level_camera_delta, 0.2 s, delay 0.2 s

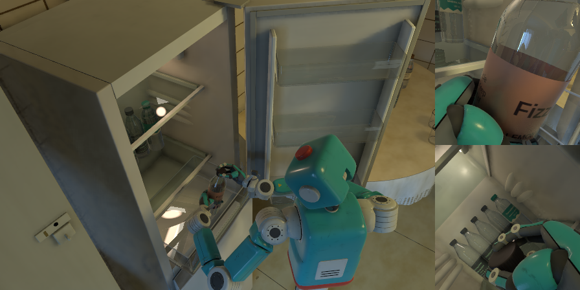R -54 877 793, -94 -27 -21, -22 0 97, 15, tips 9 17 81, 18 38 81, 5 45 82, -7 28 40, -14 26 37. L -72 1007 792, 68 47 56, 57 13 -81, 47, tips 8 -3 82, 12 -62 84, 2 -57 84, -9 -60 81, -19 -61 71. Camera 2143, -5 69 72, 100 7 0

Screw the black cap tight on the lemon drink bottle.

R498499499497507500485t507539473i496491495m498478486r500500499l501500498 L499498502510469502485t504454484i501515501m501517496r501510500l501504501
